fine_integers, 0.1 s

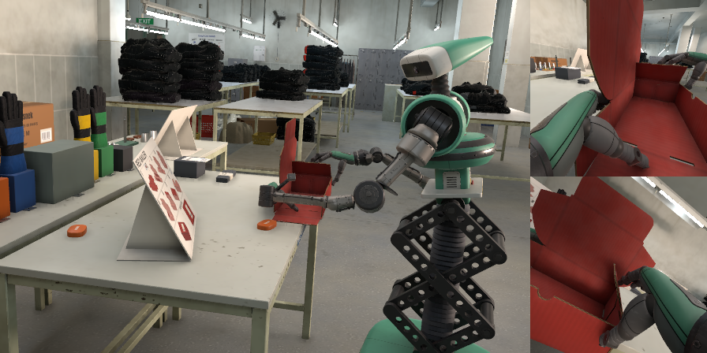R 470 -67 879, 59 23 -78, 77 13 62, 96, tips 14 -11 122, 19 95 127, 4 106 125, -13 106 122, -28 103 103. L 539 168 809, -27 -75 -61, -70 59 -41, 96, tips 31 14 122, 19 -98 126, 4 -106 125, -13 -107 122, -29 -104 102. Base. Camera -86 1941 1305, 36 -91 -21, -92 -38 5
46985,-6706,87917,16903,20865,8257,9600,1427,-1060,12240,1947,9547,12677,375,10639,12531,-1250,10636,12202,-2792,10312,10294,53872,16813,80868,7969,-22647,9153,9600,3078,1411,12216,1903,-9842,12615,386,-10646,12518,-1260,-10698,12179,-2850,-10443,10221,0,0,0

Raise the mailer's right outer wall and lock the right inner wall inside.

47094,-5729,87758,15838,21100,6766,9390,1541,-785,12300,2237,9558,12671,379,10656,12529,-1245,10633,12205,-2784,10379,10203,53637,16728,79629,7524,-22958,9265,9600,-38,1812,11820,2303,-9242,12715,377,-10675,12556,-1252,-10684,12197,-2848,-10454,10244,10,1,-1
